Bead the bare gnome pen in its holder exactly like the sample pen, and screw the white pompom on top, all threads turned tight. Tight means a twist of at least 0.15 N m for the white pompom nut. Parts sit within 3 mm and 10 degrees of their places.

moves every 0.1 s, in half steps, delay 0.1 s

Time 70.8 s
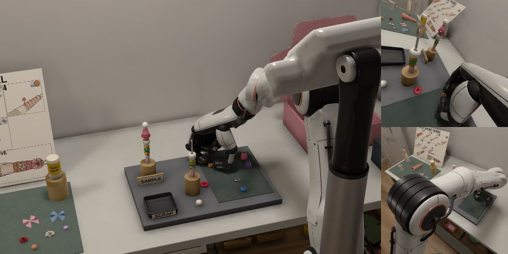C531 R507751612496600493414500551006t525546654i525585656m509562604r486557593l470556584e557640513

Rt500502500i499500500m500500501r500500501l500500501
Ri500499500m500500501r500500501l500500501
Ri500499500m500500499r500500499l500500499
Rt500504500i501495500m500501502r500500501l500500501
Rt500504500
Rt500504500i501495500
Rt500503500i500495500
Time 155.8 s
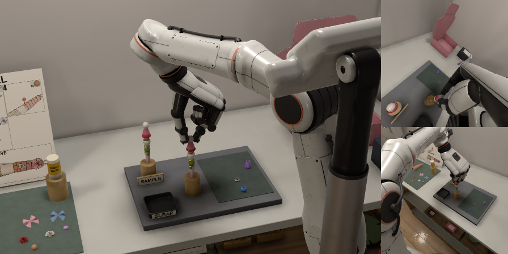C531 R496708584485599496594516530002t521548677i523578679m509564589r485561579l469560572e545635494

R499500494497592499500
R500500496497592499500
R500500496497592499500
R498500495498592501500
R498500495499590503500
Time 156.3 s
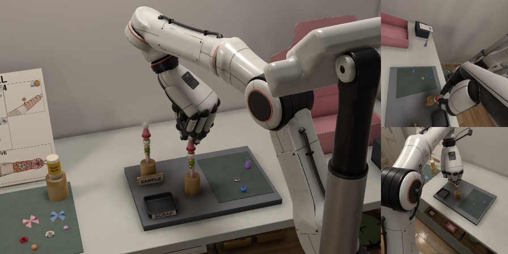C531 R495709583488599509583516447002t521548677i523578679m509565589r485561579l469560572e536643509

R498500496499588503500
R499500498499584503500
R497500499499572503500
R497498499499558503500
R499498498499544503500
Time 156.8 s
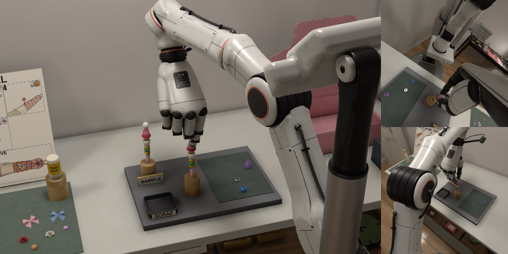C531 R495709583498599516520516403002t521548677i523578679m509565589r485561579l469560572e538646516

R502500499499530503500
R502498499
R502498499502502504500
hold
hold
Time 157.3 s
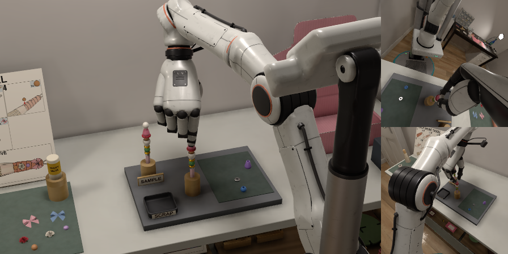C531 R494709583501599515497515401002t520548677i523578679m509565589r485561579l469560572e540645516

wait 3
R502500499
hold
hold
Rt503508498i501492498
Rt500501500i500499500
R502500499t500499500i500501500
Rt500498500i500501500
